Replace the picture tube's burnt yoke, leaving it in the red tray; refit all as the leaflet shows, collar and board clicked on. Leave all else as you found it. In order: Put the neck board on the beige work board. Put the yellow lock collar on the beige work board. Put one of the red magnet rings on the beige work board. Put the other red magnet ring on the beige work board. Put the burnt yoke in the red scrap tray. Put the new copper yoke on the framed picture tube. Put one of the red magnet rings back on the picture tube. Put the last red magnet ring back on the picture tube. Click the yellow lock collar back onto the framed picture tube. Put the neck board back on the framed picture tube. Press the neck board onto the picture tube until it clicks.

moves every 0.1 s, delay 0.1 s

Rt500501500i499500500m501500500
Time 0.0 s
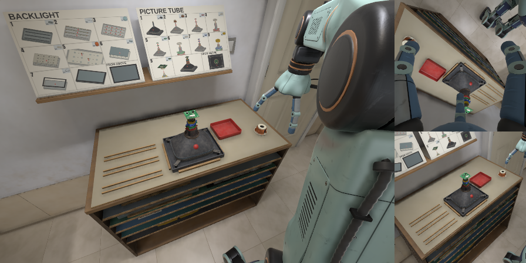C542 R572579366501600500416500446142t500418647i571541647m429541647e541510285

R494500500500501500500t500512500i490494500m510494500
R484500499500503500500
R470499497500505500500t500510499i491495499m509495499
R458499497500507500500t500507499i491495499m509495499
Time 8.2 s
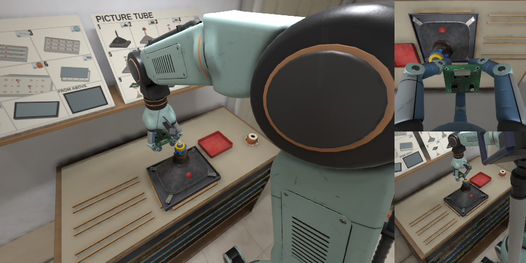C542 R470594346500600500400500497031t500474645i521513644m483511644e526511282

R461511464
R463518467
R466527469
R472536474
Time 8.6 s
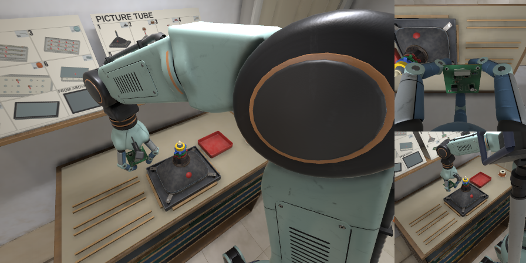C542 R453599330500600500400500497031t500474645i521512644m483511644e521513282

R478543479
R484547485
R489551490i494492497m503500499
R494553495
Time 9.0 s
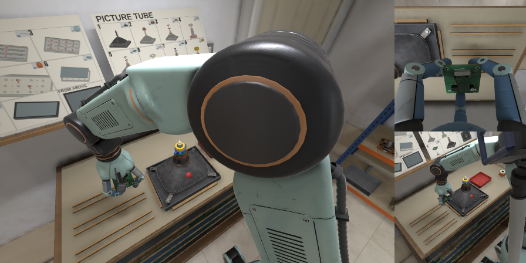C542 R443617321500600500400500497031t500474645i521512644m483511644e512516285

R498552498500500500500
R500551500
R500546500
R500535500
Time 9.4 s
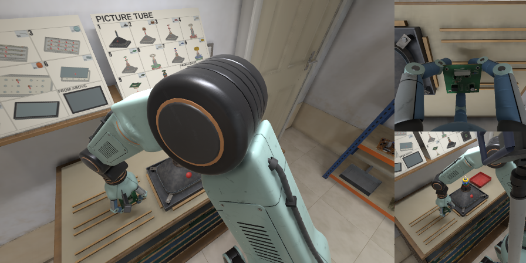C542 R441640319501600500400501497031t500474645i521512644m483512644e501523290

R501526500i494493497m501499500
R501519500
R500514500
R500507500
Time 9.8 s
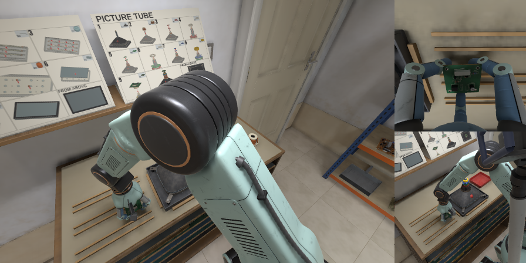C542 R441653319500600500400500496031t500474645i521512644m482512644e495528293

hold
hold
hold
R500500500t500503500i497496499m501500500
Rt500499500i499500500m501500500
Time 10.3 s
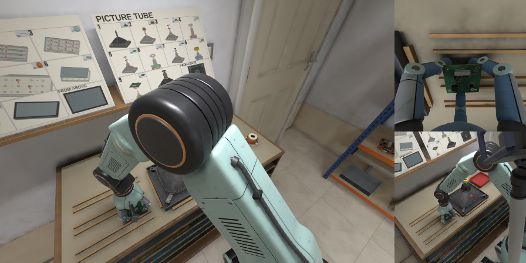C542 R441655319500600500400500497031t500474645i521512644m482511644e495529294

Rt500498500i502501500m498501500
Rt500496500i503501500m496502500
Rt500490501i510505501m487507501
Rt500474500i523513501m477513502
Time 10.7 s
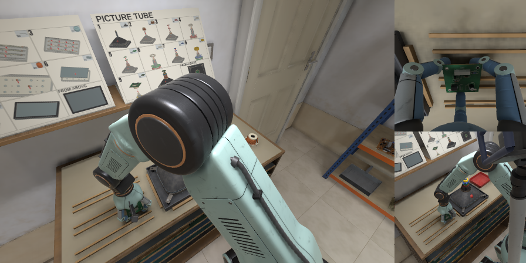C542 R441655319500600500400500497036t500471645i523514645m481512645e495529294

Rt500470500i527516501m472516501
Rt500480500i520511500m473514501
Rt500490500i512506500m482509500
Ri511503500m493503499
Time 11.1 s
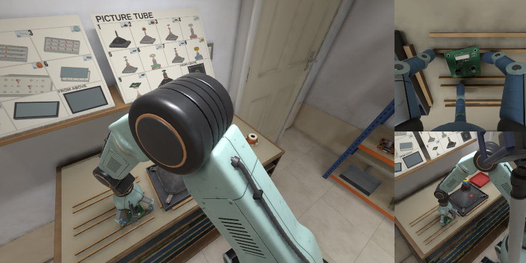C542 R441655320500600500400500497093t500442646i543528646m454527647e495529293

Rt500499500i513503500m492504500
Ri513503500m492504500
Rm491504500
Ri499499500
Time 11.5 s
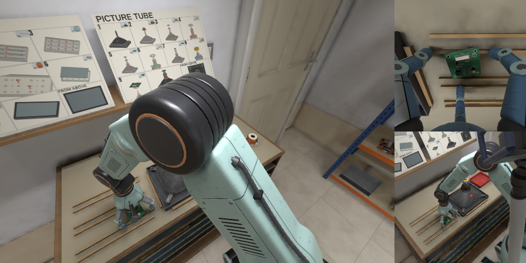C541 R441655319500600500400500497104t500440646i555531646m452528647e495529294

Ri496498500m490505499
Ri495498500
Rm489506499
hold
Rm488506499
Rm487507498
R499496502
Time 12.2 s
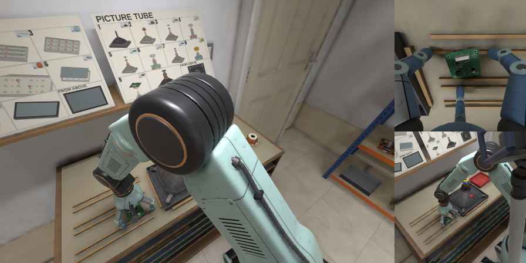C541 R441655319500600500400500496102t500440646i552530646m451528647e495529293

R499486502m486507498
R500479501m498501500
R500477500m506497501
R500483499m508496501
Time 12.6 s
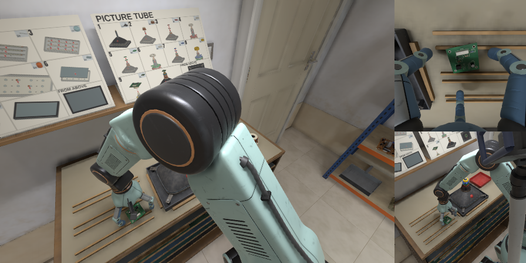C542 R441649319500600500400500497111t500440646i552530646m440534645e498527292

R499492500
hold
hold
hold
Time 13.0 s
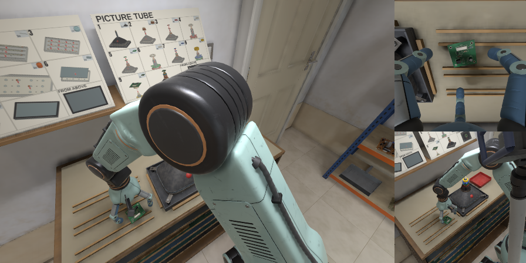C542 R441645320500600500400500497105t500440646i552530646m447531646e499525291

R500490500t500510500i489494500m511494500
R500478500
R501465500t500508500i489494500m511494500
R501455500t500505500i489494500m511494500
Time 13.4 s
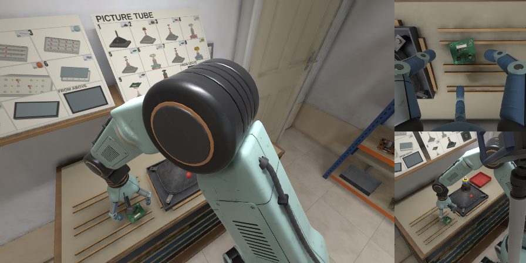C542 R441640320500600500400500497089t500447646i545526646m455526646e502523290

R502450502t500504500i489494500m510494500
R505448505t500507500i496498500m509495500
R510450510t500512500i496498500m504498500
R516452515500499500500t500501500
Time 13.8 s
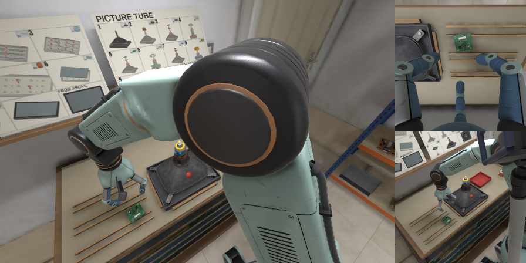C542 R442619321500600500400500497067t500454646i534520647m466520646e511517285

R522459521500497500500t500503500i491495499m506496499
R527465526500495500500i499499500m501499500
R532473531500493499500t500506499i496498499m504497499
R536481534500491499500t500504500i502501500m499501500
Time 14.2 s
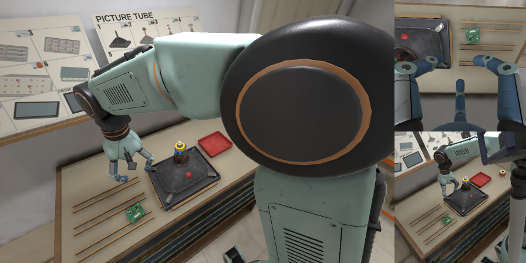C542 R451600329499600500400499492056t500459646i529517646m470517646e521513282

R538489536500492499500t500502500i498499500m502499500
R538495537500493499500t500504500i494497499m506497499
R538498537500493500500t500501501i502501501m498501501
R537501535501493500500
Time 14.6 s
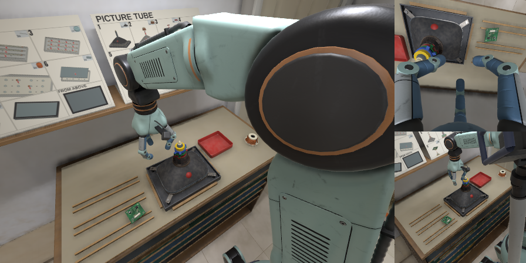C542 R468594345500600499402500480051t500464646i528516646m472516646e525512283

R532505530501494499500t500499500
R523511522501495499500i502501500
R513522513
R505531505
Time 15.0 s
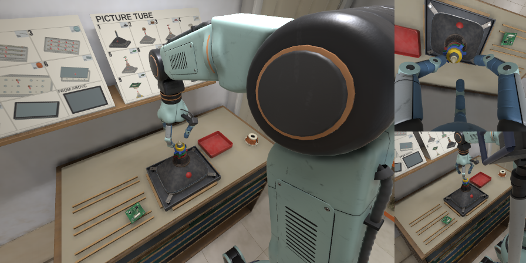C542 R482596357500600499404499471056t500464647i531518647m469518647e527513286

R502531501
R501523500
R500512500
hold
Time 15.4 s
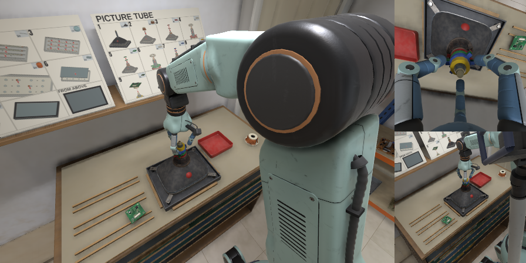C542 R484608359500600500404500471056t500464646i531518647m469518647e525514290

hold
hold
Rt500504500i496497500m505497500
hold
Rt500504500i496497500
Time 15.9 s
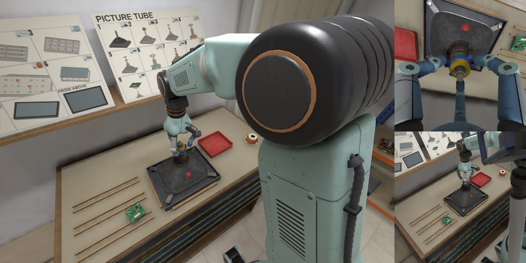C542 R483609359500600500404500471054t500465646i530517647m470518647e525514290

Rt500504500i495498500m505497500
Rt500504500i495498500m505497500
Rt500504500i495498500m505497500
Rt500504500i496497500m505497500
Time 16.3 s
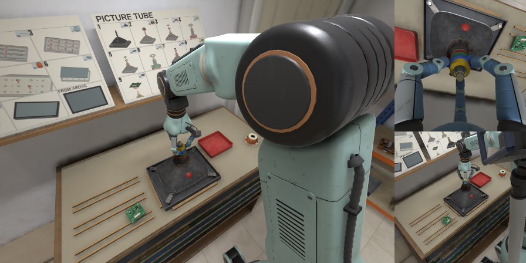C542 R483609359500600500404500471041t500470646i524514647m476514647e525514290

Rt500504500i496497500m501500500
Rt500504500i496497500
Rt500502500i500500499
Rt500512495i483490491m519489491
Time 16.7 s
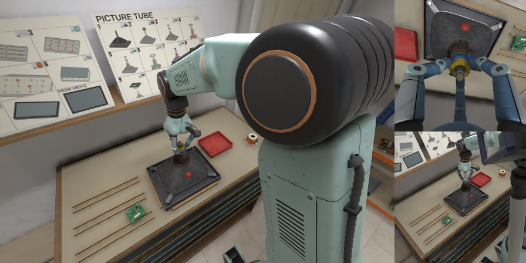C542 R483609359500600500404500471035t500474647i521512647m478513647e525514290

Rt500523489i471483481m532481480
R500499500t500525487i468482478m533481477
R500496500m533481477
R500493500t500525487i468482478
R500491500t500528484i465480473m537479472
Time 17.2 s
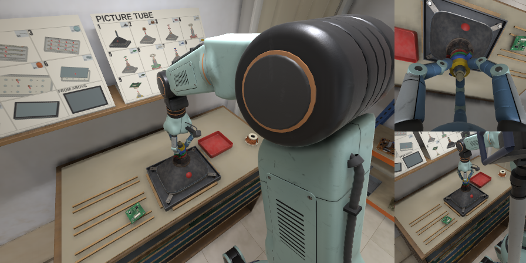C542 R483609359500600500404500471030t500477646i519511646m480512646e525514290

R500493500t500530482i463479470m538478469
R500494500i462479470m539478469
R500495500t500530482i462478469m539477468
Rt500531482i461478468m540476467
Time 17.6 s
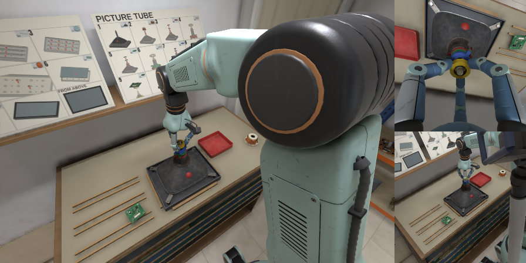C542 R483606359500600500404500471030t500477645i519511646m480512646e525514289

Rt500531481i461477467m540476466
Ri460477466m541476465
hold
Rt500527485i465480474m536479473
Rt500521489i470483481m530482480
R500495500t500516493i477487487m524486486
R500487500t500511496i483491492m518489491
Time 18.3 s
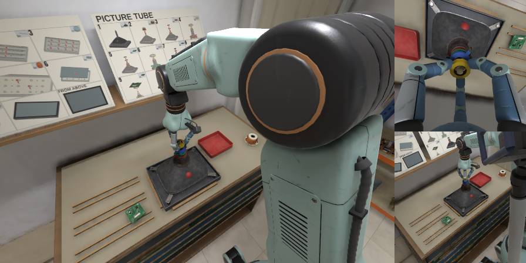C542 R483605359500600500404500471030t500477645i519511646m480512646e525514289

R502480500t500509497i485493494m515491493
R505476501t500508497i487494495m513492494
R513479504t500507497i489495495m512494495
R524489506i490496496m511495496
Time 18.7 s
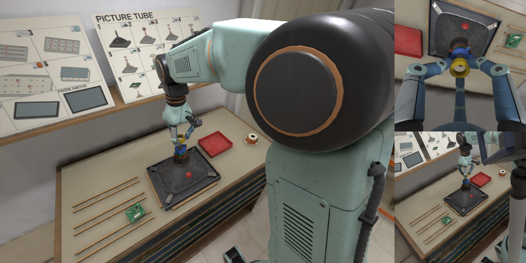C542 R484597359500600500404500471032t500476646i520511646m479512647e527513287

R535495509t500506498m510495496
R544499511i491496496
R549501512t500505498i492497497m509495496
R551502512
